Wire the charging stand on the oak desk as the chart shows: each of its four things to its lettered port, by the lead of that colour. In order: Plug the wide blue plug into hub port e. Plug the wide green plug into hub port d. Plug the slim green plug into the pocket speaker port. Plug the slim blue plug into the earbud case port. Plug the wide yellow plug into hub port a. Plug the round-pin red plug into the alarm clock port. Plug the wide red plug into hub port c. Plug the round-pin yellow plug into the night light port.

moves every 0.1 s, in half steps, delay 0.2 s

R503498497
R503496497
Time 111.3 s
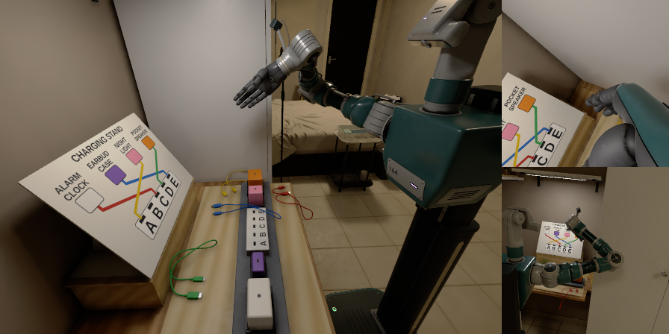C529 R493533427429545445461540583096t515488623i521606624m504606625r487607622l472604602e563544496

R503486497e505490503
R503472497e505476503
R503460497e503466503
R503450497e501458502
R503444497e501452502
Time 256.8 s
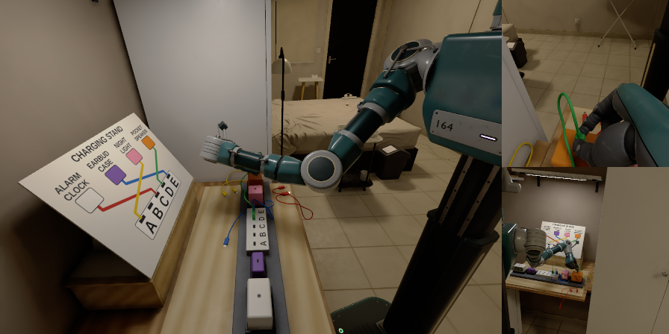C529 R497602437507577563600496494000t515538624i516556625m507546562r490543556l478542551e542573372

hold
hold
R502498499
hold
R504498499
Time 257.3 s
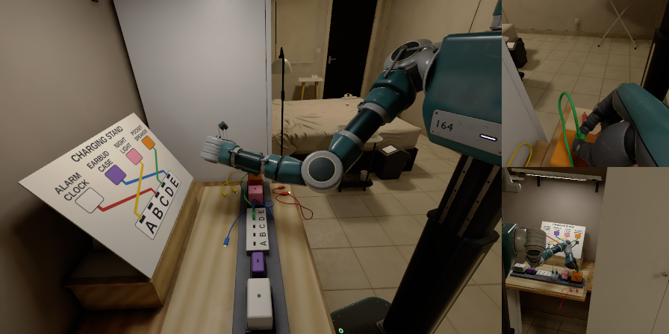C529 R497602437507577563600496494000t516538624i516556625m507546562r490543556l478542551e542573372

hold
R504500499
R503502500
R503502500502498499500
R504504499504498499500
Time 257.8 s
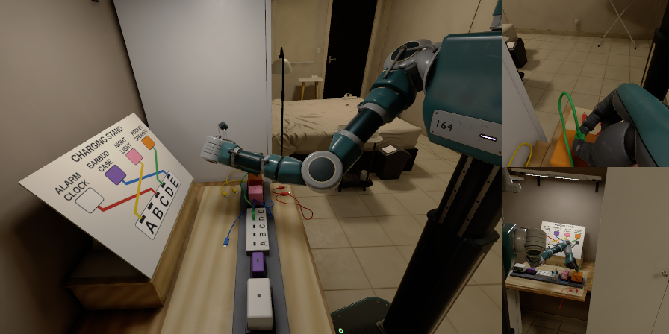C529 R497602437507577563600496494000t516538624i516556625m507546562r490543556l478542551e542573372

R505504496508500501500
R503504495511500501500
R502504496511500501500
R502504496508500501500
R502504499
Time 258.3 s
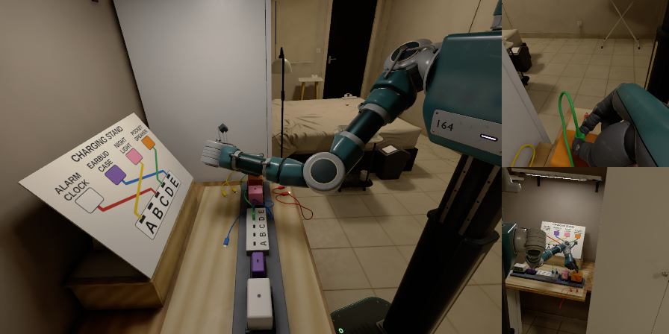C529 R497603437507573568600497494000t516538624i516556625m507546562r490543556l478542551e543574371

hold
hold
hold
R503498500
R503494500500500497500
R500494500502500490500t500514495i503484494e484486500
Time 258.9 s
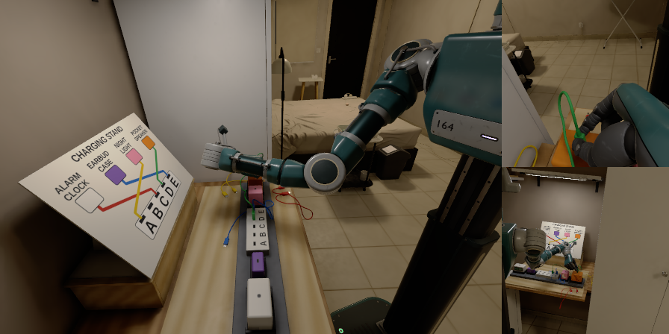C529 R497603437507571570600497494000t516539624i516556625m507546562r490543556l478542551e543574371

R497496500501500483500e476474500
R499498498501500486500
hold
hold
hold
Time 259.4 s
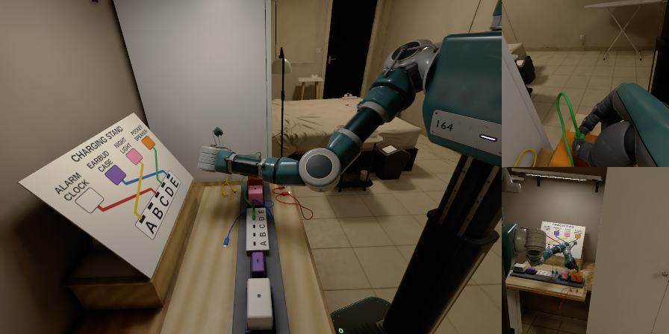C529 R496602437513570570599488494000t516538624i517555625m507545562r490543556l478542551e540571372

hold
R504498499500504500500e490490504
R503498500500508500500e486484505
Re487486503
hold
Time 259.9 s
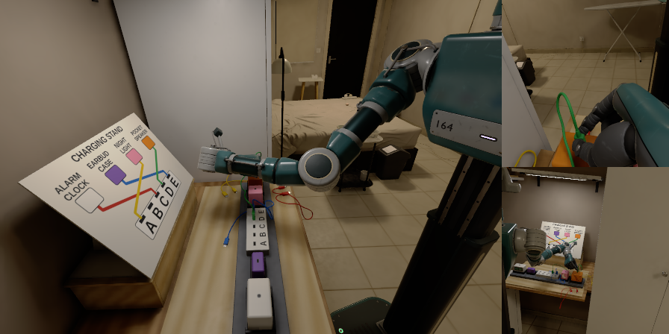C529 R497602437514570570599488492000t516538624i517555625m507545562r490543556l478542551e539570372

R503500497
R503502497
R504502499501500502500
R504504499503500500500
R503506497506500500500
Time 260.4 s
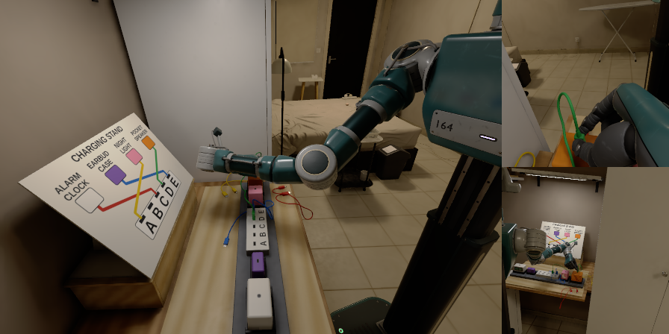C529 R496602437516570569599488490000t516538624i517555625m507545562r490543556l478542551e538569371

R503506497507500499500
R503504497506500500500
R504504499
hold
hold
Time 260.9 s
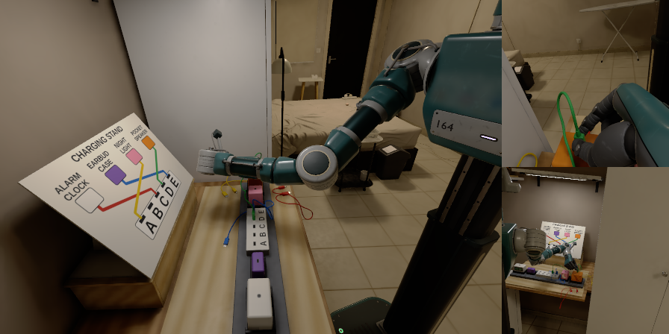C529 R496603437515567573599489489000t516538624i517555625m507545562r490543556l478542551e539570372

hold
R503498500
R503492500497500500500
R505490503483500502500
R507490505470502502500
R505494503476502503500
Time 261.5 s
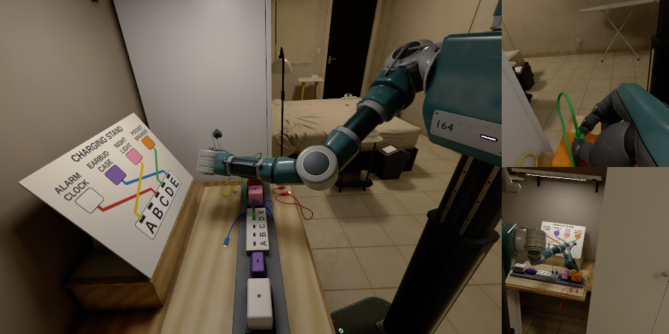C529 R496602437515568571599488490000t516538624i517555625m507545562r490543556l478542551e539569371

R503500500
hold
R502502499
R504502499
hold
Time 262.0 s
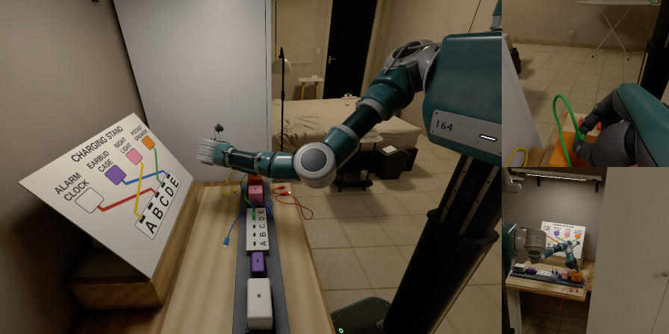C529 R497602437515577562599488491000t515538624i517555625m507545562r490543556l478542551e537568371

hold
R504502499
hold
hold
R503502500
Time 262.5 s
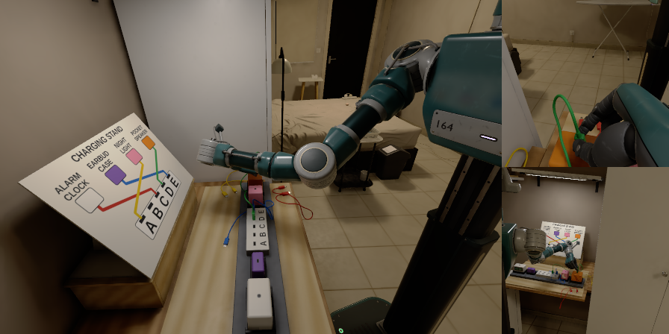C529 R497602437515577562599489491000t515538624i517555625m507545562r490543556l478542551e537568371

hold
hold
hold
R504496499
R504492499500500503500
R503492497505506509500
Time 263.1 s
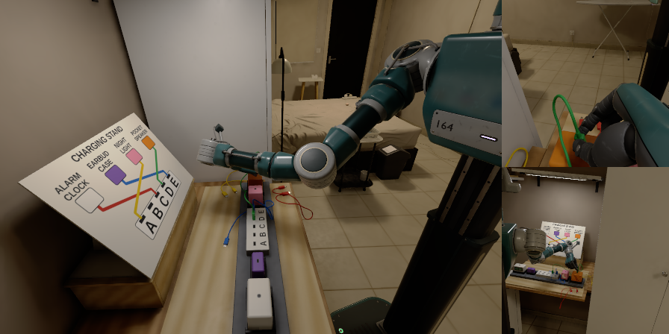C529 R497602437515577562599488491000t515538624i517555625m507545562r490543556l478542551e537568371

R502496496512510514500t503515494
R503500495515510517500e510510502
R505502496515504517500
R505500496509500511500e514516504
hold
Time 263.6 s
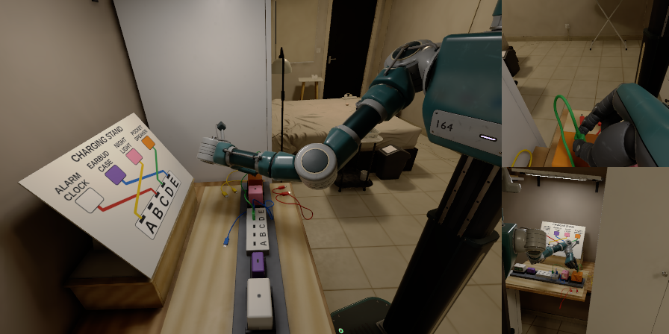C529 R497602437511574566599499485000t515538624i517555625m507545562r490543556l478542551e539570370

hold
hold
hold
R502502499502502499500
R502502499502504499500e486490505
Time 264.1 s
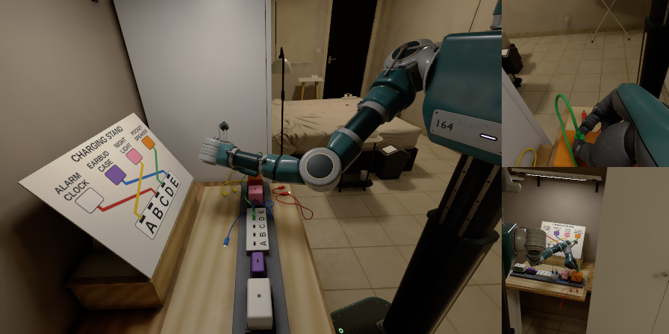C529 R497602437509572569599502485000t515538624i517555625m507545562r490543556l478542551e540571371

R502504499500504497500
hold
R502504499
hold
hold
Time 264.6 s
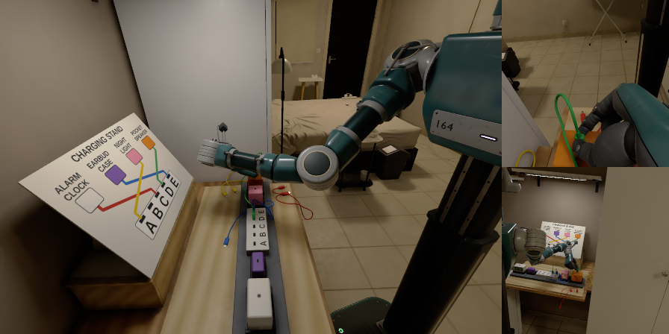C529 R497602437512572569598501483000t516538624i517555625m507545562r490543556l478542551e539569371

hold
Rt504522491i504478489
Rt504523490i504476488
R503504500t504524490
R503506500
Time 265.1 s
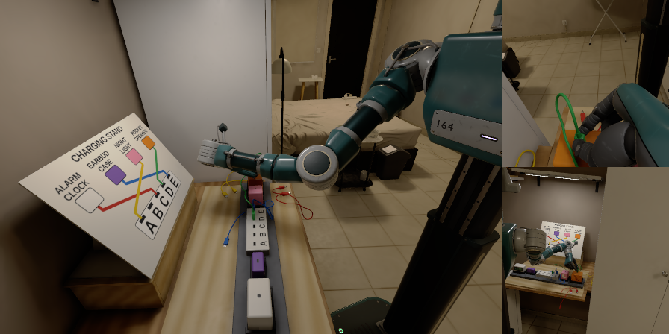C529 R496603437512572569598501483000t516538624i516555625m507545562r490543556l478542551e539569371

hold
R503508500
hold
R503510500
hold
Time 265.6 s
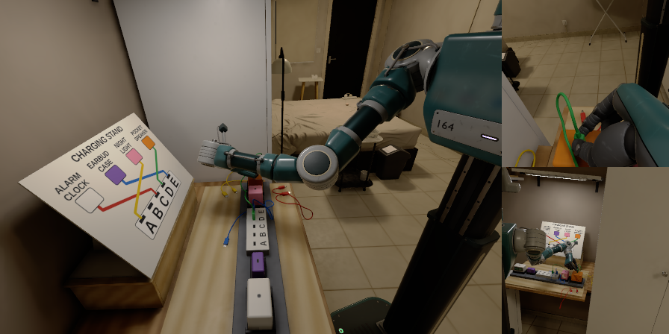C529 R497603437512571569598501483000t516538624i516555625m507545562r490543556l478542551e539570372

hold
hold
R504506502500494500500
R504508502500486500500e520520498
R506508500498484501500e524526500
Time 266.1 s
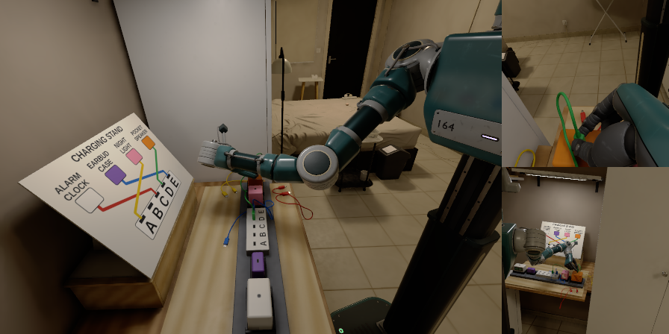C529 R496603437511571569599501484000t517538624i516555625m507545562r490543556l478542551e539570372

R506510500498486501500e521524503
Re514518507
R503512500
R501514502t501524489e503512513
R503516500e505510512
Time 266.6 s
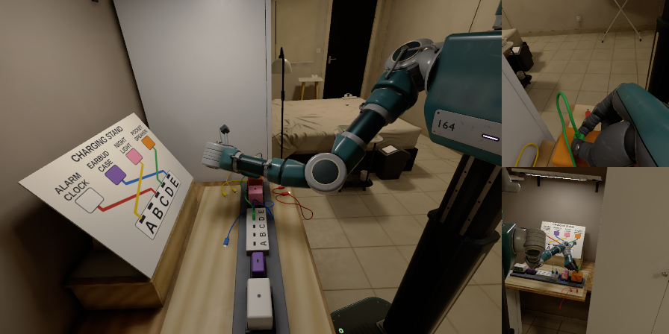C529 R497603437504571570600502492000t517538624i516554625m507545562r490543556l478542551e543574372

hold
hold
hold
hold
hold
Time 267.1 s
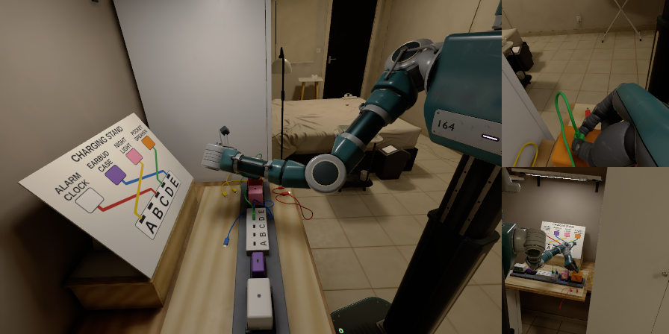C529 R497604437504571570600501492000t517538624i516555625m507545562r490543556l478542551e544576373

hold
R503510503
R503512503
hold
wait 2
R504506502t500512496i502487495
